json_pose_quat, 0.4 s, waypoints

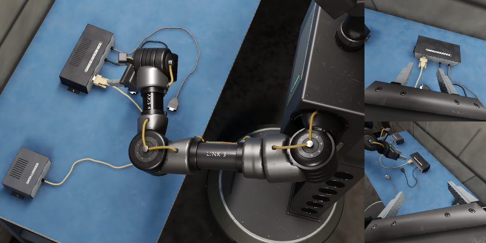R 451 -292 341, 61 40 -68, 74 -60 31, 110. L 610 30 129, 70 -10 -71, -14 -99 0, 60. Base. Camera 295 760 1714, 6 -37 -93, -97 -24 4
{"right": {"position": [0.451, -0.292, 0.341], "rotation": [0.028, -0.803, -0.444, -0.396], "gripper": 0.110}, "left": {"position": [0.610, 0.030, 0.129], "rotation": [0.027, 0.922, -0.067, 0.381], "gripper": 0.060}, "base": [0.000, 0.000, 0.000]}

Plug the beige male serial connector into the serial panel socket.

{"right": {"position": [0.451, -0.293, 0.342]}, "left": {"position": [0.610, 0.031, 0.129], "rotation": [0.023, 0.923, -0.065, 0.379]}}
